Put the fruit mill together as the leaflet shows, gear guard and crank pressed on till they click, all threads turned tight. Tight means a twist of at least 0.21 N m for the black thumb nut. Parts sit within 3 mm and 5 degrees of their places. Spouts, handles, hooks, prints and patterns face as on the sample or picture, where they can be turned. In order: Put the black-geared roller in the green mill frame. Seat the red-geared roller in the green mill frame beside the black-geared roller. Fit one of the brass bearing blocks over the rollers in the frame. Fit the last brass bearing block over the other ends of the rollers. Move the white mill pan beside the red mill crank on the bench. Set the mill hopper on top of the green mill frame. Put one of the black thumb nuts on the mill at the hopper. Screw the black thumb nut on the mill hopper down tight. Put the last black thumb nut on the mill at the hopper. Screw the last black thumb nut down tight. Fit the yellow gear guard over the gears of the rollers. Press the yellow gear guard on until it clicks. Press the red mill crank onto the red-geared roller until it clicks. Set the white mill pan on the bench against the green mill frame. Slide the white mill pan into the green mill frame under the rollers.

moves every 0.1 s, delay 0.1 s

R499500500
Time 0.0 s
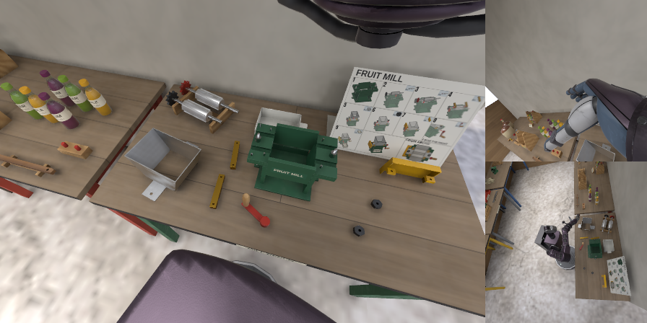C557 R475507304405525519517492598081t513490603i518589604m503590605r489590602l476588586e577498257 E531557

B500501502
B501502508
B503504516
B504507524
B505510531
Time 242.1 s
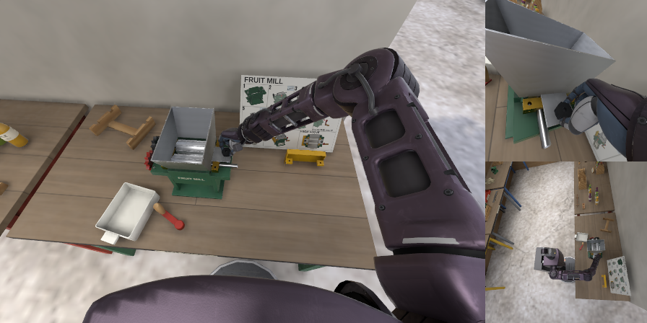C558 R488641347480597483437500578009t504527602i515560604m505537555r492533550l482533545e548550312 E504558

R500499502501530500500t519542470m500501498
R501499502500522500500e509508499
R502498503500513500500t525540472r499501499l500501499
Rt527539472i507452466
hold
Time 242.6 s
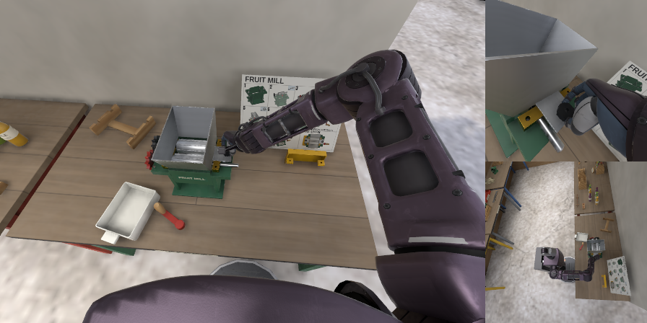C558 R487641346475597491469501595006t498530600i517559604m505538553r492535548l482535543e551551312 E504558

Rt526540470i507453467r500501499
Rt524538476i505454470
Rt512517495i500476492
Rt500499500i500501500r500499501
Rt500498500i500504500
Rt500497499i499507500
R502499502501501500500t506486501i497510500m500499503r500500502l500498502
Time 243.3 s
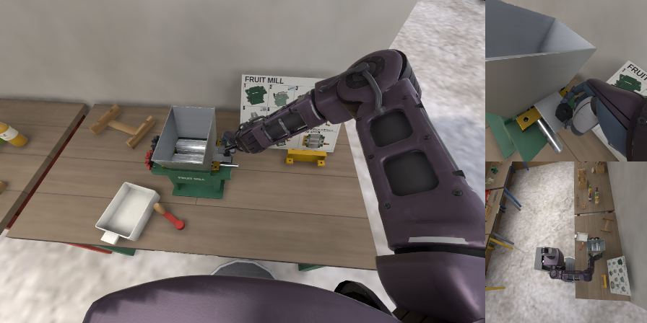C558 R488640346475597491469501595010t498527601i519560605m505538553r492535548l482535543e551551311 E504558

Rt511484503i496510501m500499506r500498503l500499502
Rt511489503i496504500m500499506r500499505l500498505
Rt508496502i497497500m500500505l500500503
R499495499t504500501m500500504
R501489499t502501501r500500502l501500501e506493499
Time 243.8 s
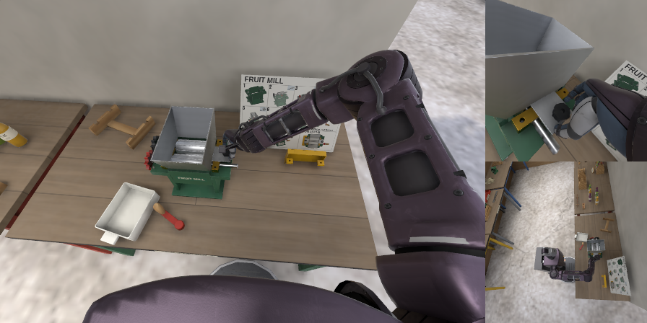C558 R488640347475597492470500595028t510512604i514569605m505536559r492533553l481533547e551551311 E504558

R504481500t502501500l501500501e511487498
R506474501r500500502e515484497
R506475501t501500500l500500501e513485497
R504480501l500500501e512490497
R502488500e508495498
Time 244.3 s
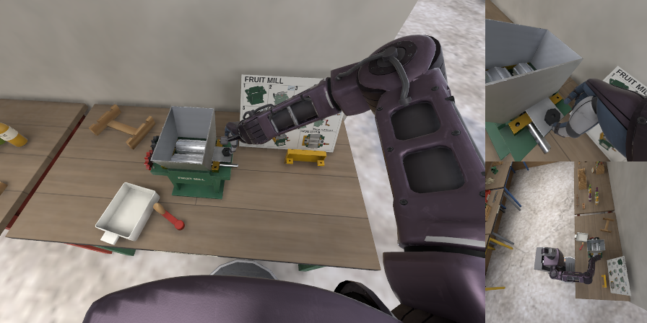C558 R490631348475597492470500596025t512513604i513566605m505536562r492533555l482533549e555545310 E504558

Rl500500501
R499499499
hold
hold
B500503498
B503512489
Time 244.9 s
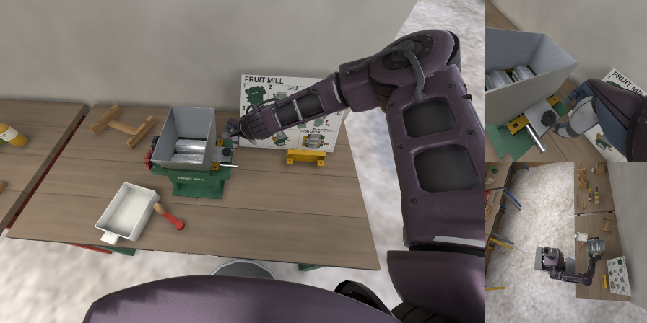C558 R491628348475597492470500595026t512513604i513566605m505536562r492533555l482533550e558544310 E504558

B506526475
B510540461
B512551452
B514555447
B514555447
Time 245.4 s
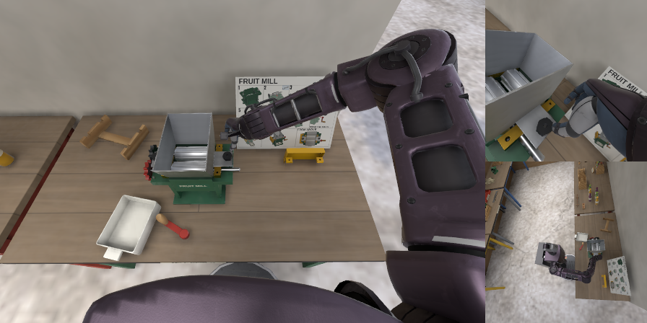C558 R490628348475597492470500595026t512513604i513566605m505536562r492533555l482533550e556544310 E504558

B513549453
B509538464
B505523477
hold
hold
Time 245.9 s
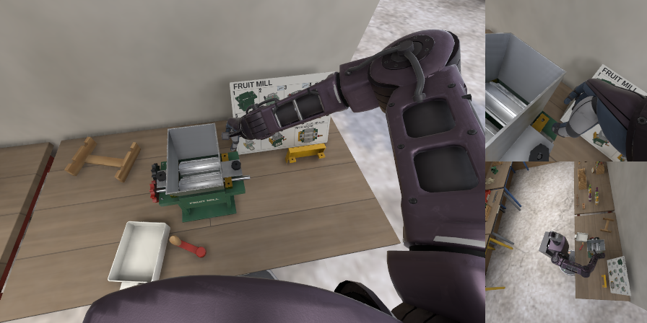C558 R492628348476597492470500595026t512513604i513566605m505536562r492533555l482533550e560544309 E505558

hold
hold
hold
hold
hold
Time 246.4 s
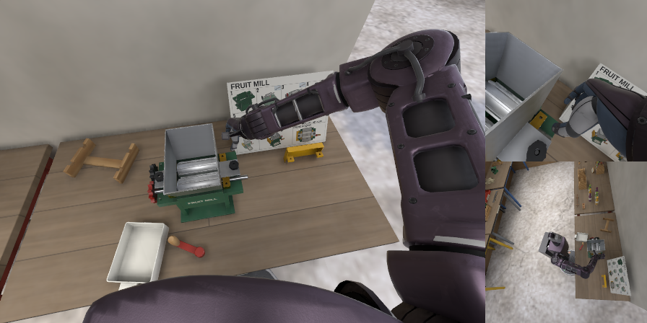C558 R491628348475597492470500595026t512513604i513566605m505536562r492533555l482533550e557544310 E504558

hold
R508500501501501496500t500497500i499502500e501500500
R517502503503501490500t500491500i499509500e504499499
R530506507504502483500i500508500e505501499
R541510510506502477500e510506498
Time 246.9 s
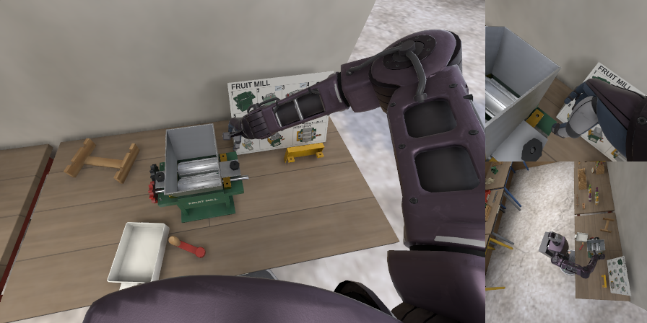C558 R494629349481598494471500596030t512510604i512569605m505536562r492533555l482533550e558544310 E504558

R548515512507503472500e512517498
R551520513507503471500
R551526514507503470500
R549530515507503471500
R545537514507503471500e506560493
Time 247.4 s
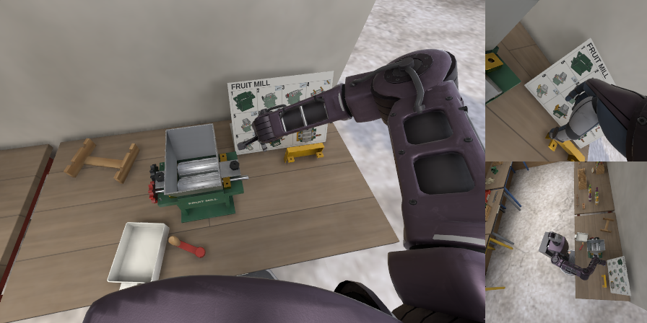C558 R519637356525597505476501597039t512504604i513574605m505536562r492533555l482533550e561550309 E504558

R540543514507503472500e504571489
R532549510506504474500e486570488
R514547508506502477500e468561487
R500539503505501483500e468552485
R494527500504501488500
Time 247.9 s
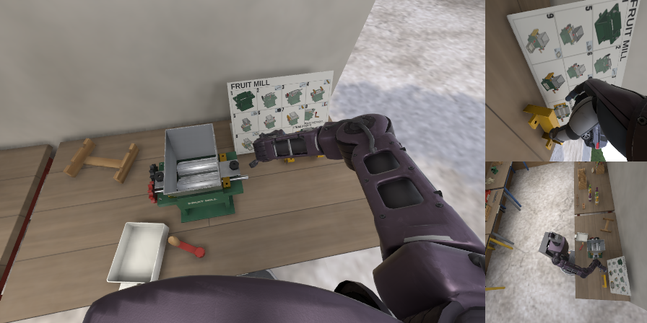C558 R538658362565575511482501598039t512504604i513574605m505536562r492533555l482533550e555579305 E504558

R494514499
hold
hold
R499500500500499500500
hold
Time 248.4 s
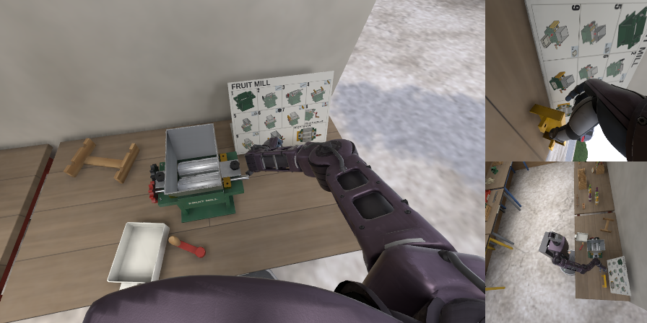C558 R537665363573567513483500599039t512504604i513574605m505536562r492533555l482533550e547588302 E504558

hold
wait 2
R499499499
R502502499
R507507500e503509495
R512512501e504514492
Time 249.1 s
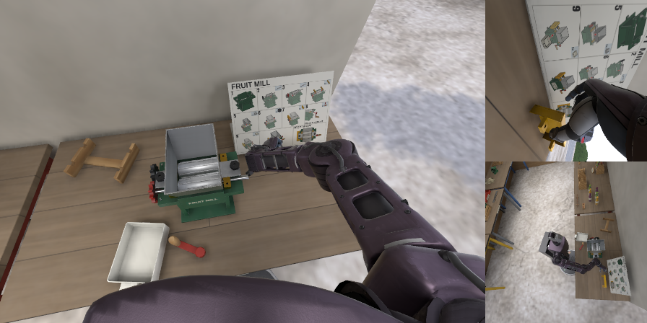C558 R537665363573567513482500598039t512504604i513574605m505536562r492533555l482533550e548588302 E504558

R515515501
R515514501501499499500
R514513501
R511511501
R510509501
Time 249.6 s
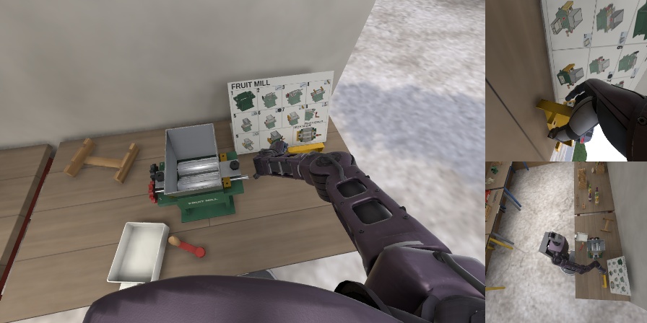C558 R545672364573566514482500598039t512504604i513574605m505536562r492533555l482533550e548594298 E504558

R506506501e500508494
R503503500e500506496
hold
hold
Rt500506500i500494500
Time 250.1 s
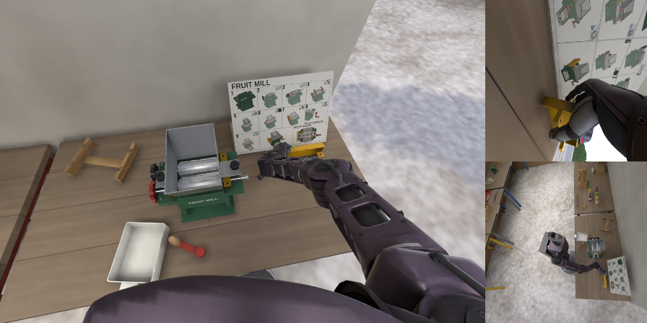C558 R548675365573566514481499598039t512504604i513574605m505536562r492533555l482533550e548597296 E504558

hold
Rt500506500i500494500
Rt500504500i500495500
Rt500504500i500495500
Ri500500501
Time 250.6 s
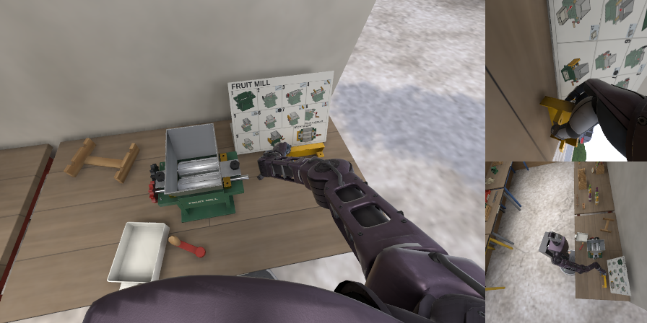C558 R548675365573566514481499598029t512510604i513568605m505536562r492533555l482533550e548597296 E504558

Rt500499500i500501500
Rt501515498i501483498m500500499r500500499l501500499
Rt503531491i504467490m500500497r500500498l500500498
Rt505542483i506458482r500500497l501500498
Rm500500497l500500498
Rt504543482i505458481m500500497r500500498l501500498
Rr500500498
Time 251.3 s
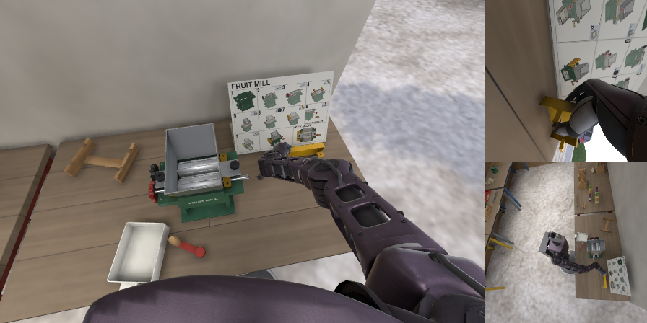C558 R548675365573566514481499598025t513514604i513565605m505537559r492534553l482533548e548597296 E504558

Rm500500497r500500498l500500498
hold
R500499499
R500492499m500500498r499500498l500500498
R500483499t504539484i505460483
R499470500t503531490i504467489m500501498r500500498
